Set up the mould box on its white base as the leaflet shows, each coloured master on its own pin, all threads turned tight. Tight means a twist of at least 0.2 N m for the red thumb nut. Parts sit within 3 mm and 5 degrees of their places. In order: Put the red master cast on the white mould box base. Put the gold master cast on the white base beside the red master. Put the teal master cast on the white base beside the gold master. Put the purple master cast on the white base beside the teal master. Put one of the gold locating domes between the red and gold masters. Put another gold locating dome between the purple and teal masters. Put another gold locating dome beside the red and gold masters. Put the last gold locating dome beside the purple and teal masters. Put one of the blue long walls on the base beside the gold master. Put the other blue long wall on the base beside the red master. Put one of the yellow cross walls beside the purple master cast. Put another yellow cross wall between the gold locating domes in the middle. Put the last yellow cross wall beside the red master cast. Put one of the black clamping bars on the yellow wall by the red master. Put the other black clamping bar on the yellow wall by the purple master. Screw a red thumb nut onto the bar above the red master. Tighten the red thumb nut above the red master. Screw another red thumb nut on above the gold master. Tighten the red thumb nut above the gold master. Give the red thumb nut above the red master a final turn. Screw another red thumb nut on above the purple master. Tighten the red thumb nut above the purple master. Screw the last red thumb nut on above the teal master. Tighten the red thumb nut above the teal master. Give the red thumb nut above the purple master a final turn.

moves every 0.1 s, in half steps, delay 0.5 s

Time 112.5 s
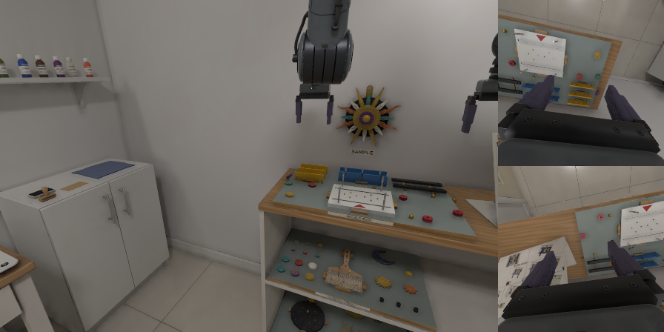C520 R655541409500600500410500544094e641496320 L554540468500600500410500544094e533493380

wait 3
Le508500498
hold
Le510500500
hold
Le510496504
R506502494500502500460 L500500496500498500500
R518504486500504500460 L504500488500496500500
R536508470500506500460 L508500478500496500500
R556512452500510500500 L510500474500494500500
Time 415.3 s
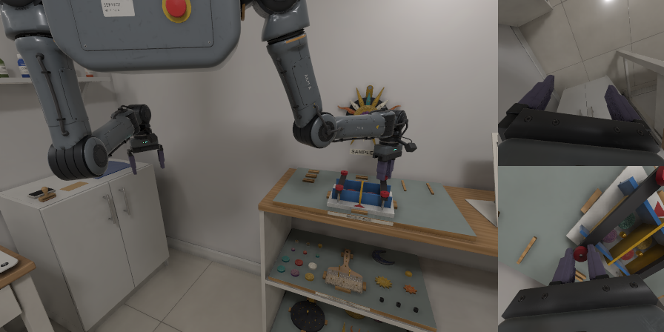C520 R622594463500600500406500465025e542536421 L397582480500600500417500445094e397541391

R500500500500488500500
hold
R500500500500488500500
hold
hold
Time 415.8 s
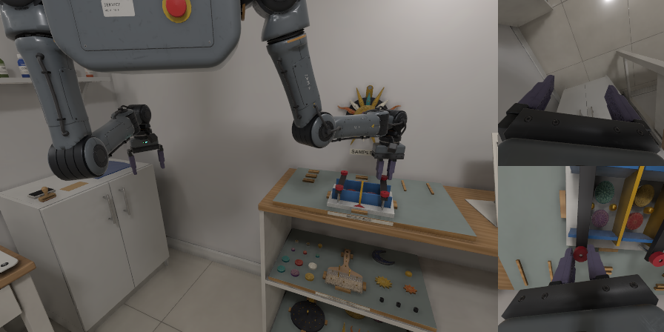C520 R622594463501600500403501525026e542536422 L397582480500600500417500445094e397541391

R500500500500540500500
R498500501500580500500
R498500501500596500500
R498500501499592503500
R497500499499570503500
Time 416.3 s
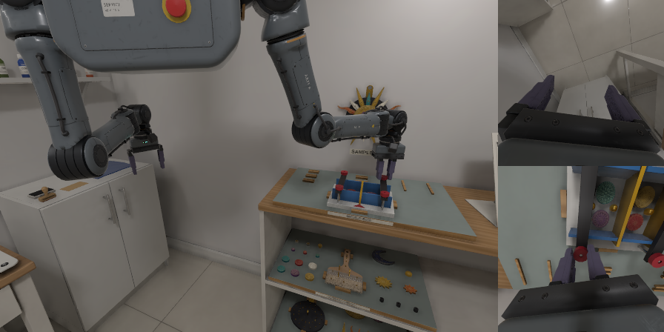C520 R622594463500600500402500520025e542536422 L397582480500600500417500445094e397541391

R498500501500544500500
R498500501500534500500
R500500500500492500500
hold
hold
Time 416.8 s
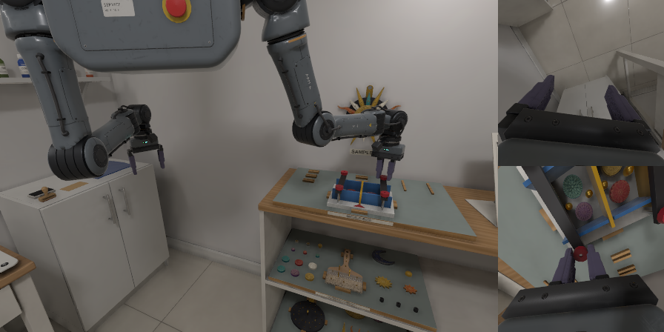C520 R622594463500600500434500575025e542535423 L397582480500600500417500445094e397541391

hold
hold
R498500501500534500500
R498500501500574500500
R498500501500590500500
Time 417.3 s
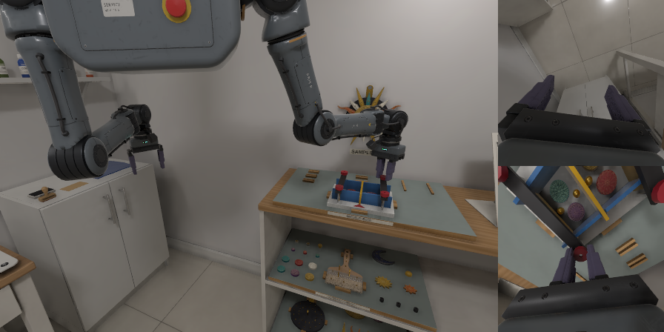C520 R622594463500600500446500584024e543535424 L397582480500600500417500445094e397541391

R498502501500592500500
R500502500500594500500
R500500500501586502500
R498500501501554502500
hold
R500500500500506500500
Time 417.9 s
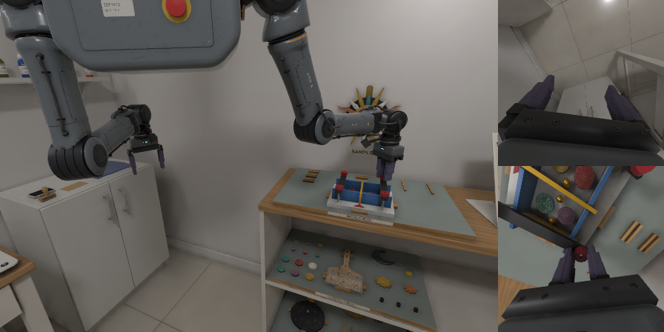C520 R622594463500600500486500599027e544534425 L397582480500600500417500445094e397541391

hold
R500500500500504500510
hold
hold
hold
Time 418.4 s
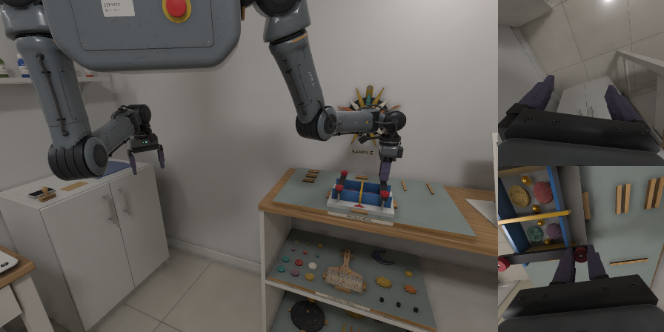C520 R622594463500600500542500591025e546533428 L397582480500600500417500445094e397541391

R500498500
R500486500
R504470495500498500500
R518458472500492500500
R532456450500488500500
R543470429500486500500
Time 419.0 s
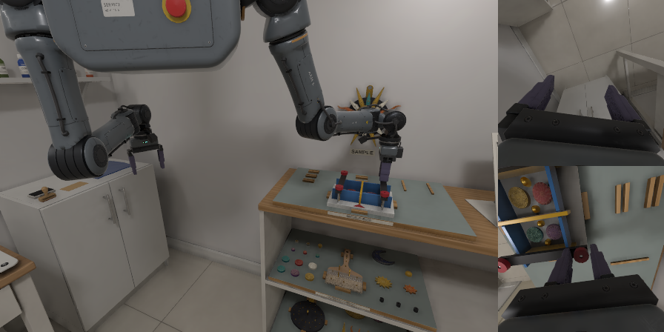C520 R622594463500600500543500590035e546533428 L397582480500600500417500445094e397541391

R550486420500486500500
R552494416500486500500
R552494416500486500500
R550494417498486501500
R546496422498486501500
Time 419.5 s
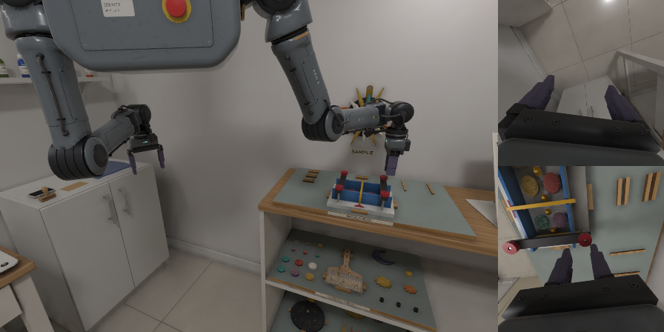C520 R626586457500600500539500592035e549533422 L397582480500600500417500445094e397541391

R535496443500490500500
R522496463499494498500
R510498482
hold
hold
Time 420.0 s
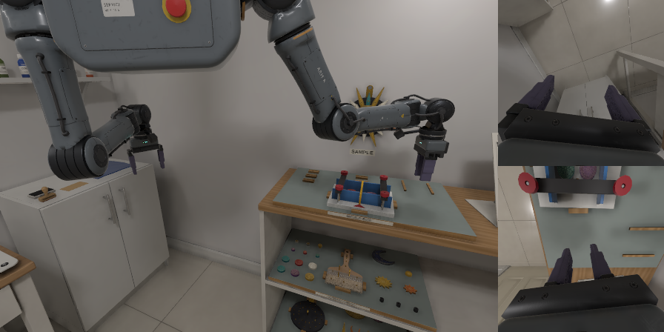C520 R639583434499600500526500597035e555530416 L397582480500600500417500445094e397541391

hold
hold
hold
hold
hold
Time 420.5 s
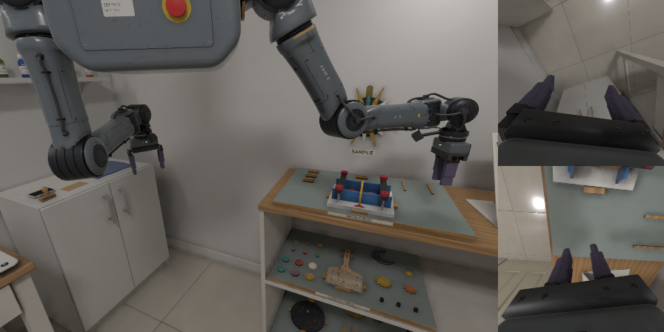C520 R645583425500600500520500598035e559529414 L397582480500600500417500445094e397541391

hold
hold
hold
hold
hold
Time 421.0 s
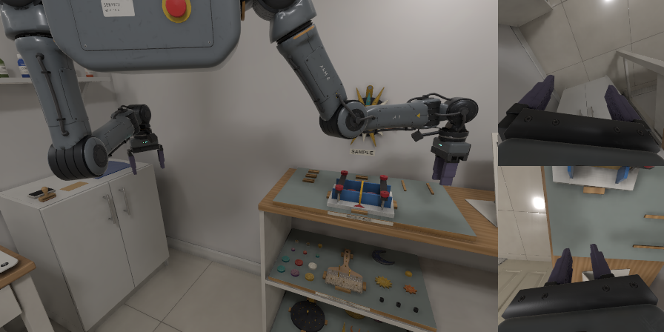C520 R645583425500600499520501598035e559529414 L397582480500600500417500445094e397541391

hold
hold
hold
hold
hold
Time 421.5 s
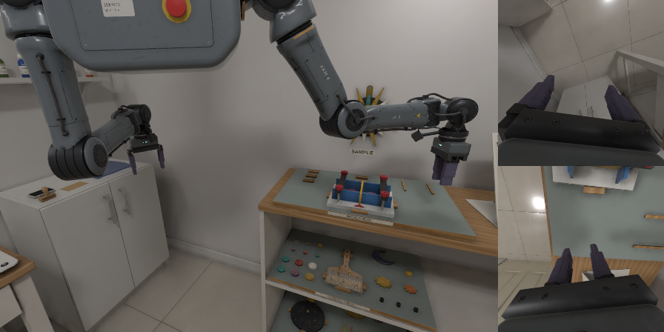C520 R645583425500600499520501598035e559529414 L397582480500600500417500445094e397541391

done
